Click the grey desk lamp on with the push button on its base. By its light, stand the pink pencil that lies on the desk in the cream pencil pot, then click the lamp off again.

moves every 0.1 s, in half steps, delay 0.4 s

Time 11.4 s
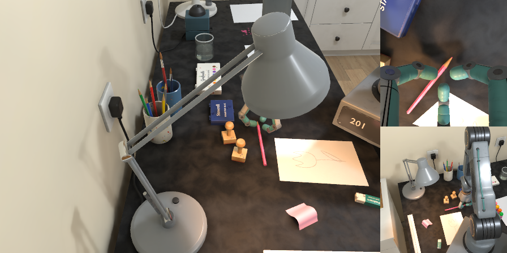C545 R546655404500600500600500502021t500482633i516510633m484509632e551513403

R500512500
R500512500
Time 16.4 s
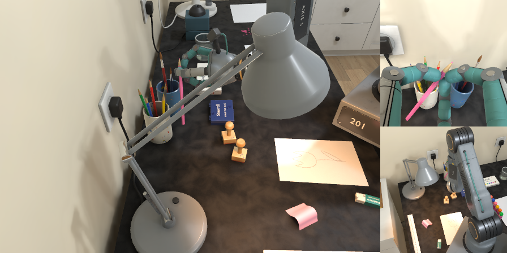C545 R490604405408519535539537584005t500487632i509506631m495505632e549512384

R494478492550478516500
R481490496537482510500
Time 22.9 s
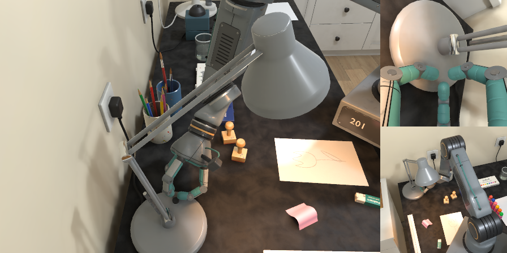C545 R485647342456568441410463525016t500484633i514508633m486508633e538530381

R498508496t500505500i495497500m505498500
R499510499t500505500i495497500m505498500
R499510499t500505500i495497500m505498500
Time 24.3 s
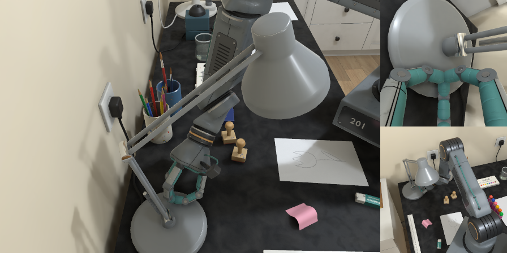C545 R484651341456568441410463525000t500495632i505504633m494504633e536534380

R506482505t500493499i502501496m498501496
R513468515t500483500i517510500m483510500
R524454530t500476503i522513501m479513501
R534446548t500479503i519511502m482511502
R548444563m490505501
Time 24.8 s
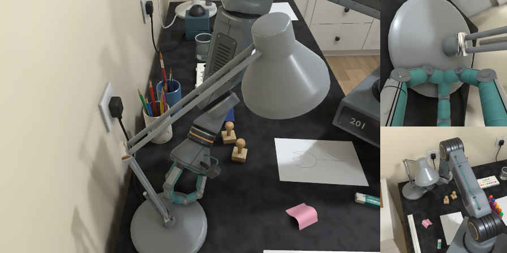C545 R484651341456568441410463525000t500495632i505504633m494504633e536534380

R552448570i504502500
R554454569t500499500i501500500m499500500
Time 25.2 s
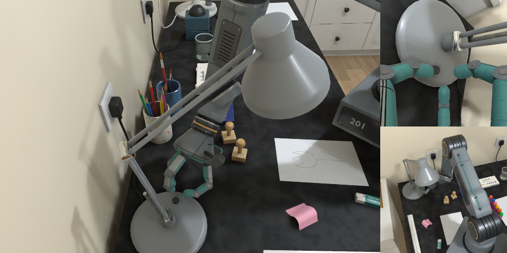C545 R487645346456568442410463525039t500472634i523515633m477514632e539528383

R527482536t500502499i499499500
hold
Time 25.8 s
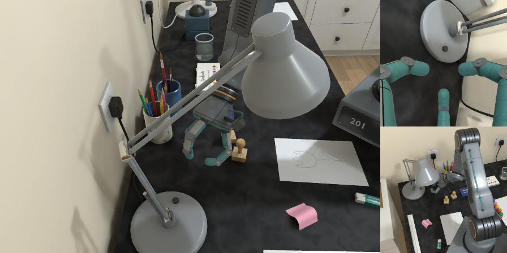C545 R498636360456568441411463525047t500469633i527516633m473516633e546517395

hold
hold
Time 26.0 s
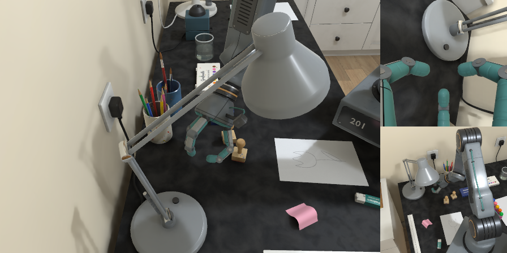C545 R499636361456568441410463525046t500470633i526516633m473516633e547517396

hold
hold
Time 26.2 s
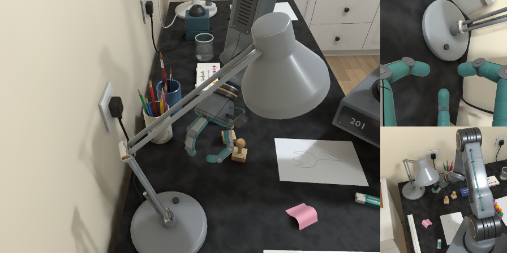C545 R499636361456568441410463525045t500470633i526516633m473516633e547517396

hold
hold
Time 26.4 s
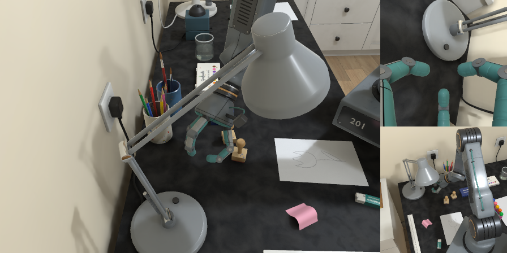C545 R499636361456568441410463525045t500470633i526516633m473516633e547517396

hold
hold
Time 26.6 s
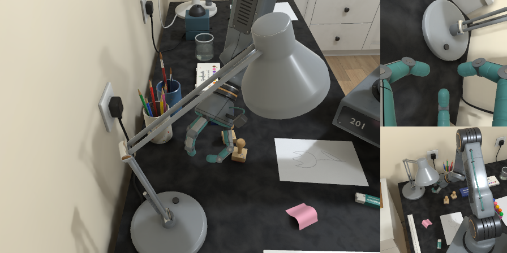C545 R499636361456568441410463525045t500470633i526516633m473516633e547517396

hold
hold
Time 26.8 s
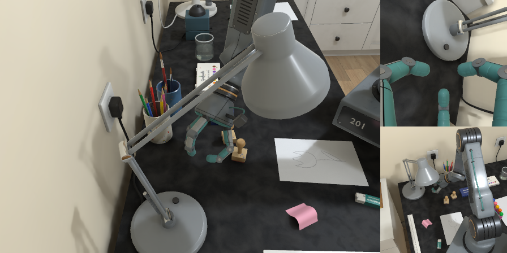C545 R499636361456568441410463525045t500470633i526516633m473516633e547517396

done
